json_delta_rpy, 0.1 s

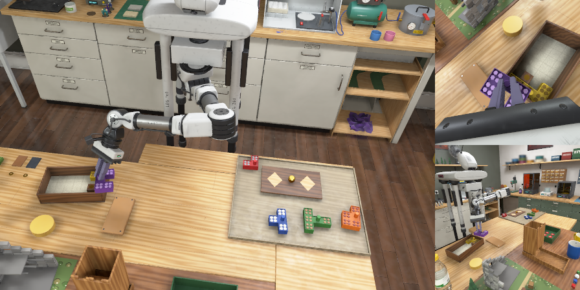R 655 -288 118, 48 -29 -83, -53 -85 -1, 13. Base. Camera 1516 209 1137, -73 -6 -68, -12 99 3

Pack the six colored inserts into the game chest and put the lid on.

{"arm": {"position": {"x": -2.1, "y": -19.8, "z": -2.1}, "rotation": {"roll": 0.1, "pitch": 0.1, "yaw": -1.1}, "grip": 0.00}}
